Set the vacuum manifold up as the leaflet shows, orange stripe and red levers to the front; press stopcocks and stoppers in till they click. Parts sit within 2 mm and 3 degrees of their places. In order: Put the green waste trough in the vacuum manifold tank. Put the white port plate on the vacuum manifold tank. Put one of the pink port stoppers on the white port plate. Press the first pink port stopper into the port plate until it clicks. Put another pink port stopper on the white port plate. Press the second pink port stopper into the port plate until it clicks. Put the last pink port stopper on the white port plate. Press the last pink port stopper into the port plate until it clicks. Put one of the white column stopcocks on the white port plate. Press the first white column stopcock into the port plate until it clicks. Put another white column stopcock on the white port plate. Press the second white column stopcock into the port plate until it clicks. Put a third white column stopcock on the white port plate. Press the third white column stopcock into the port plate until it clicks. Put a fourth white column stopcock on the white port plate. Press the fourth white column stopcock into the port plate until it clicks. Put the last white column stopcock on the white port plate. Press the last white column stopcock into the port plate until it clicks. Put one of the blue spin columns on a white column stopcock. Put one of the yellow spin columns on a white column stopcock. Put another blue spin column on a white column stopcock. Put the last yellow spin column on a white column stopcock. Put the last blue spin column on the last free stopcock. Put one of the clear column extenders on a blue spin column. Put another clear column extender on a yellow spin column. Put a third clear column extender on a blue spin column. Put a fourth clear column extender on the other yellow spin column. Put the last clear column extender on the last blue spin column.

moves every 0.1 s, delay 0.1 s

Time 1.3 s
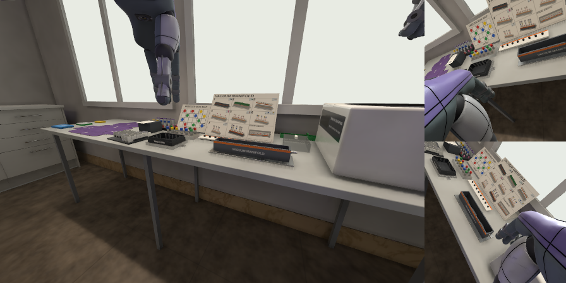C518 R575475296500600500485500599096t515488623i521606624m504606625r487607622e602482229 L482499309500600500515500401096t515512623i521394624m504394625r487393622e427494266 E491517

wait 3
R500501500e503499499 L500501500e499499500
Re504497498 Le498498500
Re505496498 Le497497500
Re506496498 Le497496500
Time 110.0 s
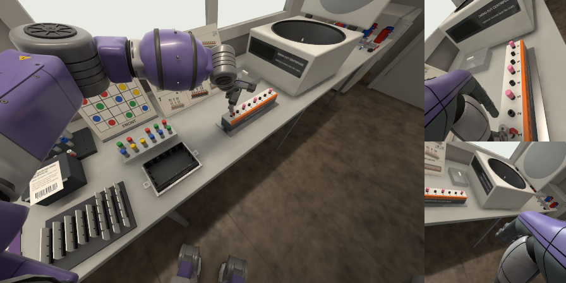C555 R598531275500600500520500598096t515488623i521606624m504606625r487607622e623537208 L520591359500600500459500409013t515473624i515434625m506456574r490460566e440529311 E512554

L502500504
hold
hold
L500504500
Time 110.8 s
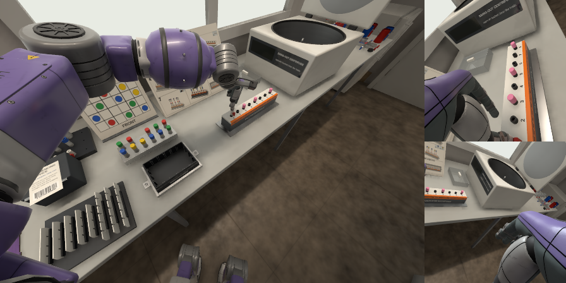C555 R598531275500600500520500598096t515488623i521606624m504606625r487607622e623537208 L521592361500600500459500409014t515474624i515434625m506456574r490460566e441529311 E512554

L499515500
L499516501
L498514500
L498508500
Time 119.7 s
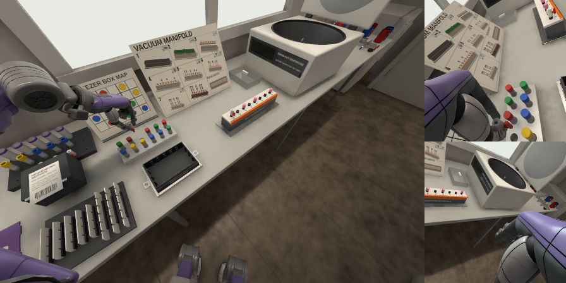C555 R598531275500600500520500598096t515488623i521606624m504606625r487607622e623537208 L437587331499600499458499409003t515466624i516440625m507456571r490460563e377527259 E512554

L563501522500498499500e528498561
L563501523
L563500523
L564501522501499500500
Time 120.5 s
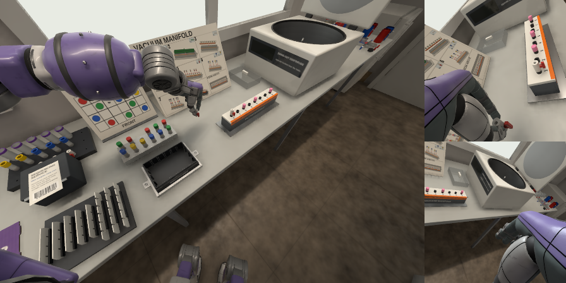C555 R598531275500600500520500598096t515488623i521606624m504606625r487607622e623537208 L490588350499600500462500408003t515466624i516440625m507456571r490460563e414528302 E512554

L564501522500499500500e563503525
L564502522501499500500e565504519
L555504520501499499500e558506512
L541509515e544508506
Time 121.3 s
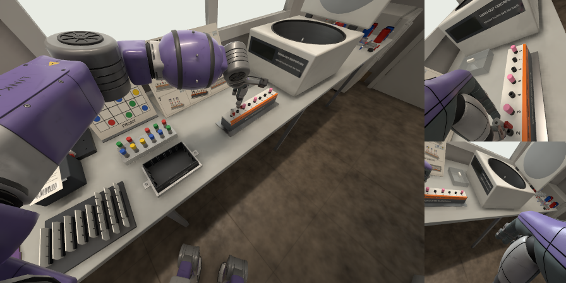C555 R598531275500600500520500598096t515488623i521606624m504606625r487607622e623537208 L526591362500600500464500407003t515466624i516440625m507456571r490460563e447531311 E512554

hold
L498503500502504499500
L498506499504508497500
L498509499503507497500
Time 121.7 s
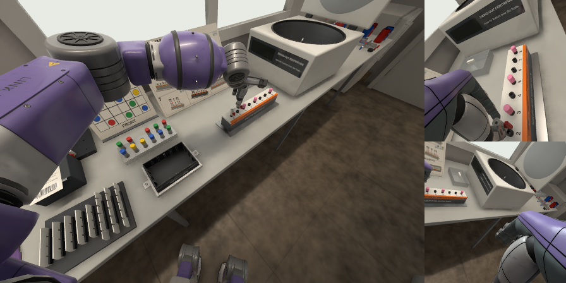C555 R598531275500600500520500598096t515488623i521606624m504606625r487607622e622537208 L526592362501600502460502408003t515466624i516440625m507456571r490460563e445532311 E512554

L499510499
L500507500
hold
hold
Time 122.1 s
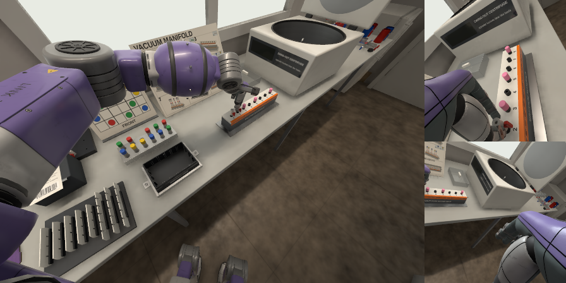C555 R598531275500600500520500598096t515488623i521606624m504606625r487607622e623537208 L525595362503600503456504410002t515465624i516440625m507456571r490460563e444534311 E512554

hold
Lt500499500i500501500
Lt500501500i500501500
Li500499500
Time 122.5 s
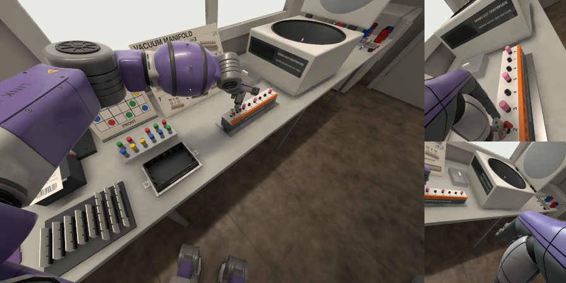C555 R598531275500600500520500598096t515488623i521606624m504606625r487607622e623537208 L525595362503600503456504410003t515466624i516440625m507456571r490460563e444534311 E512554

Lt500502500i500498500
Lt500502500i500497500
Lt500503500i500496500
Lt500505500i499496500m500500501r500500501
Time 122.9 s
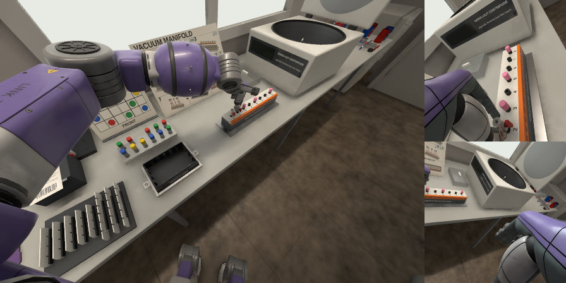C555 R598531275500600500520500598096t515488623i521606624m504606625r487607622e623537208 L525595362503600503456504410007t515468624i516438625m507456571r490460563e444534311 E512554

Li499496500m500500502r500500502
Lr500500503
Lm500500502
L501495500499501501500
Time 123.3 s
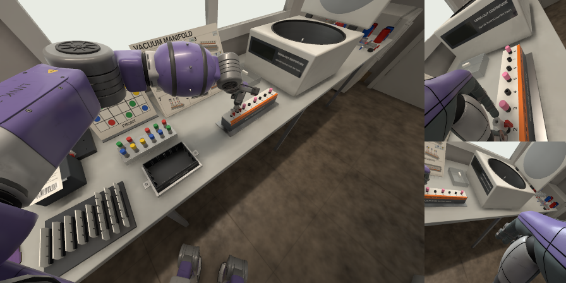C555 R598531275500600500520500598096t515488623i521606624m504606625r487607622e623537208 L525595362503600503456504410012t515472624i515434625m507456573r490460565e444534311 E512554

L501486501498501503500
L503484506497500503500
L507491512
L507498513
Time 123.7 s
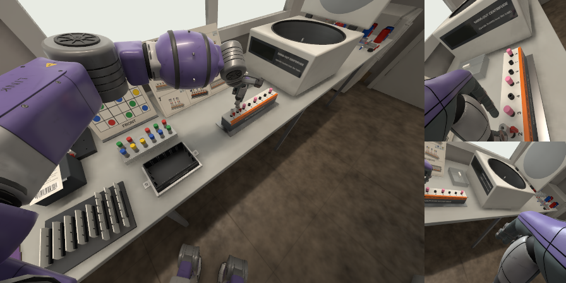C555 R598531275500600500520500598096t515488623i521606624m504606625r487607622e623537208 L527590365500600500456500410012t515472624i515434625m507456574r490460566e447531311 E512554

L505500507
L501500502
hold
hold
L497500494
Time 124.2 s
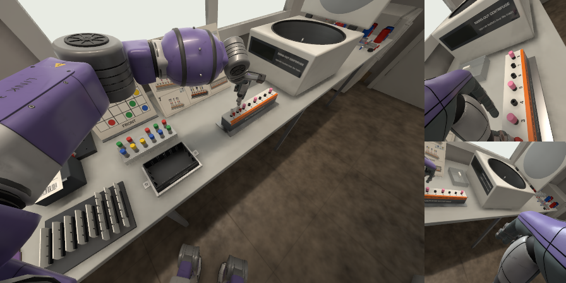C555 R598531275500600500520500598096t515488623i521606624m504606625r487607622e623537208 L528590367500600500456500410012t515472624i515434625m507456574r490460566e449532311 E512554

L494501489e490496500
L494504490
L496507494
L499512497
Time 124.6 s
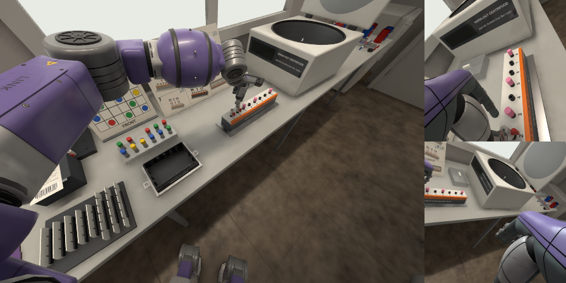C555 R598531275500600500520500598096t515488623i521606624m504606625r487607622e623537208 L526592363500600500456500410013t515472624i515434625m507456574r490460566e446532311 E512554

L500511499
L500507499
hold
hold
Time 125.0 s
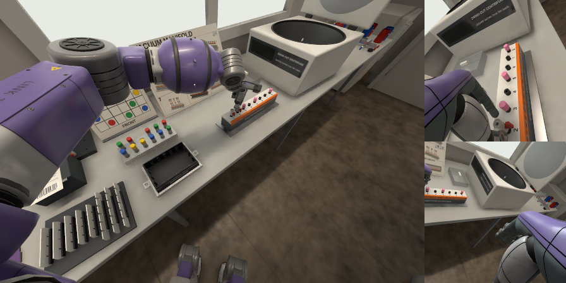C555 R598531275500600500520500598096t515488623i521606624m504606625r487607622e623537208 L526595362500600500456500410013t515472624i515434625m507456574r490460566e446533311 E512554

hold
Lt500495500i500505500
hold
Li500505500
Lt500496500i501506500
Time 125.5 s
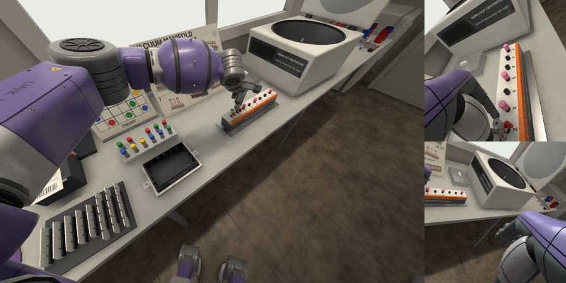C555 R598531275500600500520500598096t515488623i521606624m504606625r487607622e623537208 L526595362500600500456500410006t515468624i515438626m507456574r490460566e446533311 E512554

Lt500497500i501505500
Lt500497500i501506500
Lt500499499i500503499
Lt500498499m500500499r500500499
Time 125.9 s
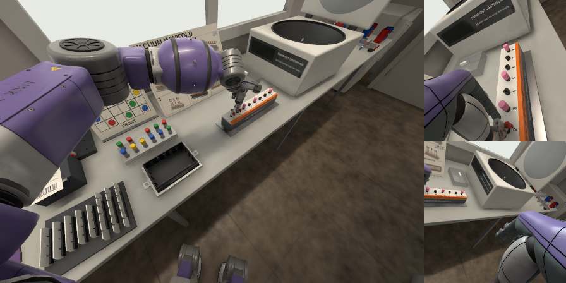C555 R598531275500600500520500598096t515488623i521606624m504606625r487607622e623537208 L526595362500600500456500410003t515467624i516442626m507456574r490460566e446533311 E512554

Lm500500498r500500498
Lm500500497
Lr500500498
hold
hold
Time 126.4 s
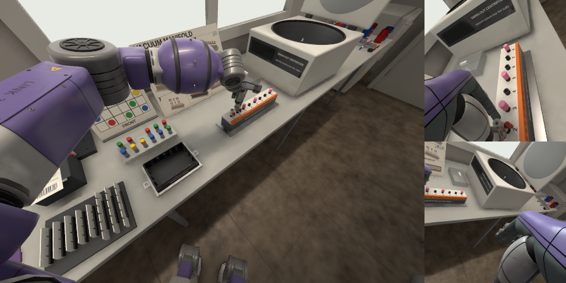C555 R598531275500600500520500598096t515488623i521606624m504606625r487607622e623537208 L526595362500600500456500410003t515467624i516441626m507456571r490460563e446533311 E512554

L500500501500501500500
L500500501500503500500
hold
hold
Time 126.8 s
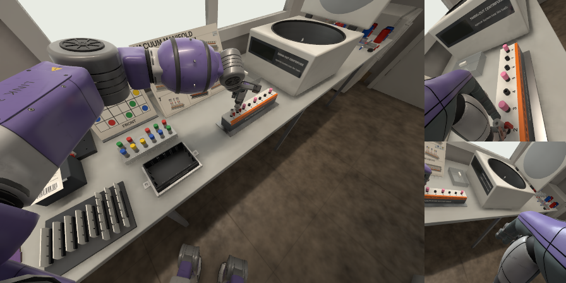C555 R598531275500600500520500598096t515488623i521606624m504606625r487607622e623537208 L526595363500600500454500411003t515467624i516441626m507456571r490460563e446533311 E512554

hold
Lt500499500i500501500
Lt500501500i500501500
Li500499500
Lt500502500i500498500
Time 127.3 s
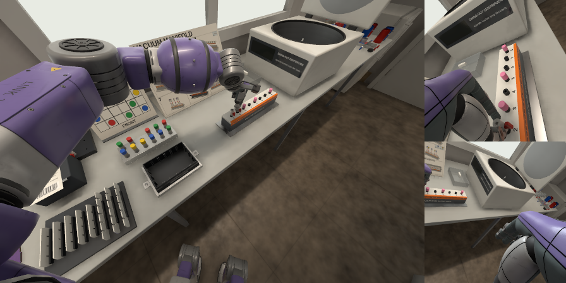C555 R598531275500600500520500598096t515488623i521606624m504606625r487607622e623537208 L526595363500600500454500411004t515468624i516441626m507456571r490460563e446533311 E512554

Lt500502500i500497500
Lt500503500i499496500
Lt500504500i499494500m500500501r500500501
Lm500500502r500500502
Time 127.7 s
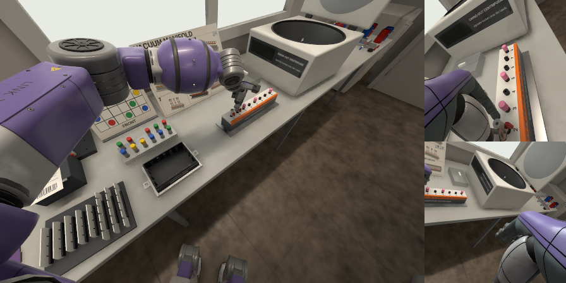C555 R598531275500600500520500598096t515488623i521606624m504606625r487607622e623537208 L526595363500600500454500411008t515470624i515438626m507456571r490460563e446533311 E512554

Lr500500503
Lm499500502
L500495500
L501487500
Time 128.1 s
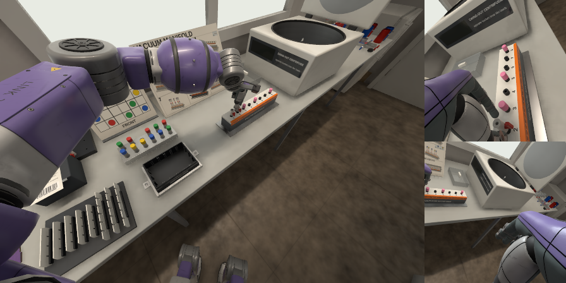C555 R598531275500600500520500598096t515488623i521606624m504606625r487607622e623537208 L526595363500600500454500411013t515473624i515434626m506456573r490460566e446533311 E512554

L503485505
L506492511
L507497512m500501501
L505500507
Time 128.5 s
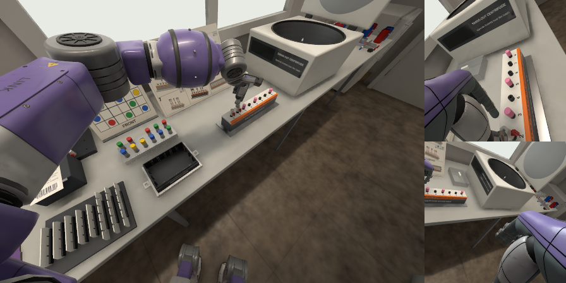C555 R598531275500600500520500598096t515488623i521606624m504606625r487607622e623537208 L527591366500600500454500411013t515473624i515434626m506456574r490460566e449532311 E512554

hold
hold
hold
L499504500
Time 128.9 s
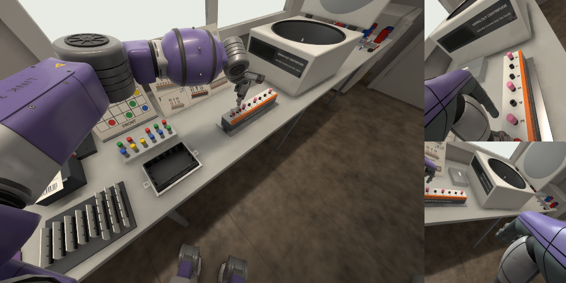C555 R598531275500600500520500598096t515488623i521606624m504606625r487607622e623537208 L528591367500600500454500411012t515473624i515434626m506457575r490460566e449532311 E512554

L499507499
L499509499
L500510500
L500513500
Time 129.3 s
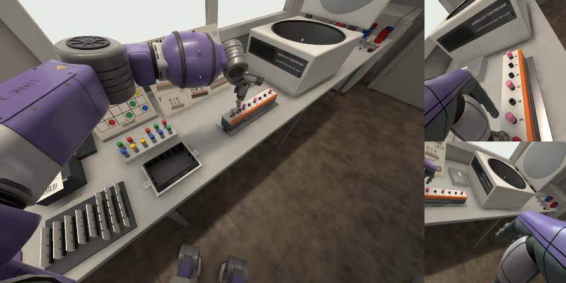C555 R598531275500600500520500598096t515488623i521606624m504606625r487607622e623537209 L528592367501600500454501411013t515473624i515434626m506457575r490460566e449533312 E512554

L499516500500500501500e502503500
Lt501500501
L498514500
L499507500
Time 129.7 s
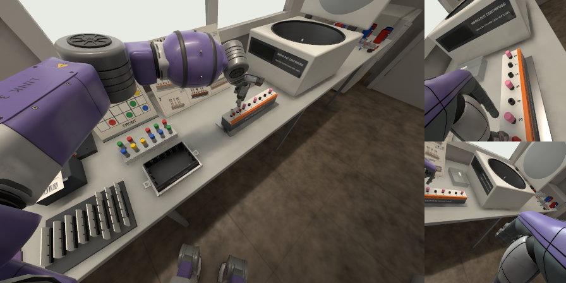C555 R598531275500600500520500598096t515488623i521606624m504606625r487607622e623537209 L528592367500600500453500412012t514472624i515434626m506457575r490460566e450532312 E512554

L499500501
L499492501t501501501
L499487500t501501501
L500489499
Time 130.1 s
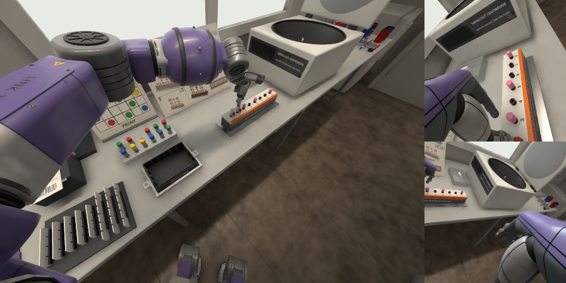C555 R598531275500600500520500598096t515488623i521606624m504606625r487607622e623537208 L527589367500600500454500411013t515473625i515434626m506457575r490460566e449530311 E512554

Lt500500499
hold
L500499501
hold
L499500500
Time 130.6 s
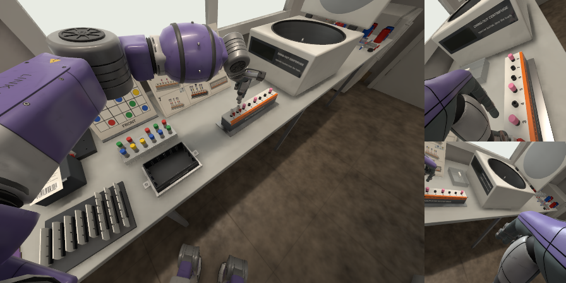C555 R598531275500600500520500598096t515488623i521606624m504606625r487607622e623537208 L528588367500600500454500411012t515473624i515434626m506457575r490460566e449530311 E512554

L493501497
L485501494
L469501490
L456501485e452496493
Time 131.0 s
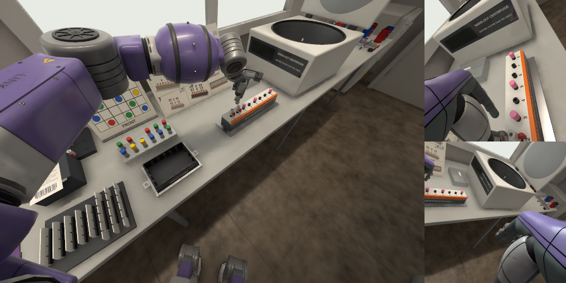C555 R598531275500600500520500598096t515488623i521606624m504606625r487607622e622537208 L523588365500600500453500412013t515473624i515434626m506457575r490460566e441530311 E512554

L445502481500501500500e443495488
L440502479e439496482
L438502478499501500500e439497476
L436502478
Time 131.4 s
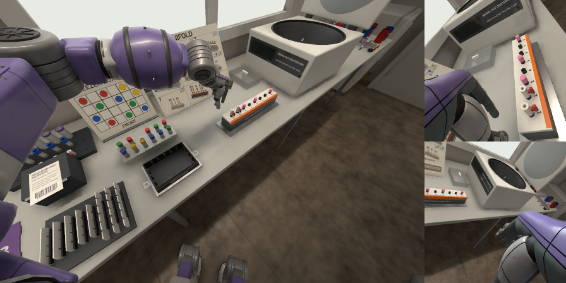C555 R598531275500600500520500598096t515488623i521606624m504606625r487607622e623537208 L500589357500600501453501412013t515473624i515434626m506457575r490460566e417528304 E512554

L437502478499501500500
L437503478
L438503478499501501500
L437503478499501501500
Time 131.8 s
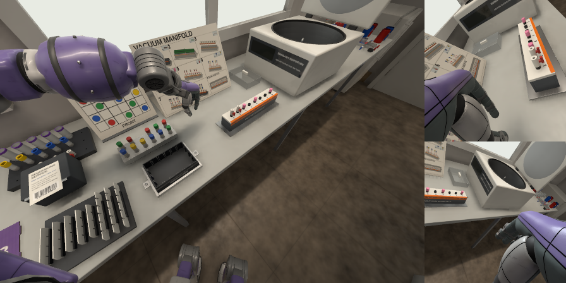C555 R598531275500600500520500598096t515488623i521606624m504606625r487607622e623537208 L474589347500600501452501412013t515473624i515434626m506457575r490460566e394528287 E512554

L436502478
L438502479499501500500
L438502478
L438502478500501500500
